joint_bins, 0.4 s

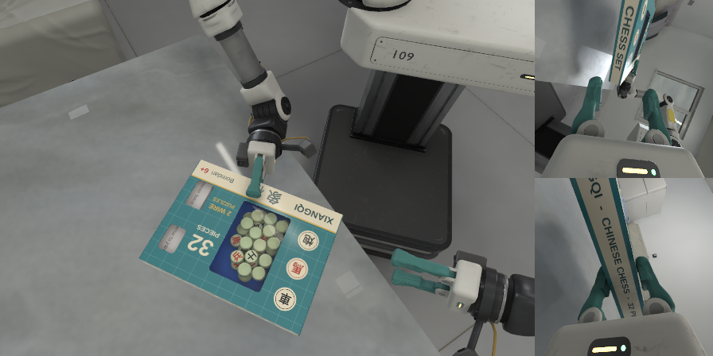R joints 85 92 17 118 -82 -74 -121, 360 -295 158, 99 10 -1, 1 0 100, 33. L joints 23 79 36 88 42 52 -53, 441 -51 204, -16 -94 -31, -5 -31 95, 57. Torso joints 480. Camera 612 -203 696, -47 -13 -87, -26 97 0

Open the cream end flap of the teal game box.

128 130 128 127 127 127 129 95 127 140 139 126 119 115 132 202 128
